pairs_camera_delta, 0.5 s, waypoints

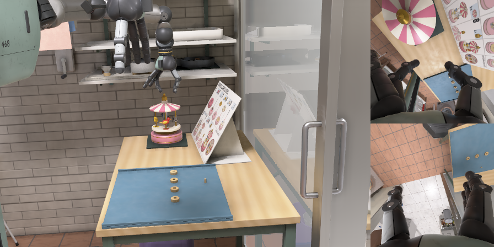R -121 -135 859, 4 96 27, 12 -27 96, 126, tips 0 -75 145, 23 74 147, 0 74 147, -23 74 147. L -77 -150 1732, 5 96 27, 89 8 -46, 53, tips 0 36 145, 23 -102 129, 0 -35 146, -23 -102 129. Base. Camera 591, -4 -96 -27

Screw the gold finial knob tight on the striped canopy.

R: position x=+1 y=+0 z=+0 thumb thumb_x=+0 thumb_y=+0 thumb_z=+0 index index_x=+0 index_y=+0 index_z=+0 middle middle_x=+0 middle_y=+0 middle_z=+0 ring ring_x=+0 ring_y=+0 ring_z=+0 | L: position x=+19 y=+23 z=-86 rotation rx=-0.6 ry=-6.5 rz=-2.0 grip=+1 thumb thumb_x=+0 thumb_y=+1 thumb_z=+0 index index_x=+0 index_y=+0 index_z=+0 middle middle_x=+0 middle_y=+0 middle_z=+0 ring ring_x=+0 ring_y=+0 ring_z=+0 | base forward=+0 left=+0 turn_left=+0.0
